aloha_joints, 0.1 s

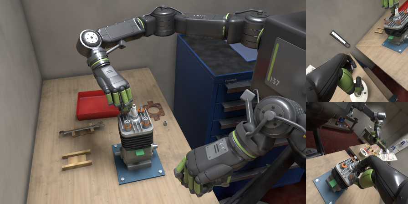R joints 87 48 -87 68 136 -88 -88, 495 -229 203, -6 19 -98, -29 94 20, 9, tips 14 33 125, 23 58 126, 7 54 126, -10 40 66, -22 39 60. L joints 100 54 -93 128 67 -68 57, 435 136 232, 0 0 -100, -92 39 0, 18, tips 17 -23 106, 17 -70 108, 6 -44 74, -10 -40 66, -21 -39 60. Torso joints 432. Base. Camera 666 440 706, -31 -76 -57, -93 38 0
[1.743, 0.947, -1.623, 2.235, 1.171, -1.187, 0.990, 0.19, 0.017, -0.023, 0.106, 0.017, -0.070, 0.108, 0.006, -0.044, 0.074, -0.010, -0.040, 0.066, -0.021, -0.039, 0.060, 1.510, 0.838, -1.515, 1.189, 2.377, -1.531, -1.543, 0.09, 0.014, 0.033, 0.125, 0.023, 0.058, 0.126, 0.007, 0.054, 0.126, -0.010, 0.040, 0.066, -0.022, 0.039, 0.060, 0.432, 0.000, 0.000, 0.000]

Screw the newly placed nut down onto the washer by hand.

[1.745, 0.948, -1.622, 2.235, 1.172, -1.188, 0.989, 0.19, 0.017, -0.023, 0.106, 0.017, -0.070, 0.108, 0.007, -0.044, 0.074, -0.010, -0.040, 0.066, -0.021, -0.039, 0.060, 1.531, 1.033, -1.547, 1.503, 2.277, -1.144, -1.148, 0.00, 0.017, 0.049, 0.120, 0.022, 0.050, 0.123, 0.006, 0.051, 0.123, -0.010, 0.040, 0.063, -0.021, 0.039, 0.058, 0.432, 0.000, 0.000, 0.000]
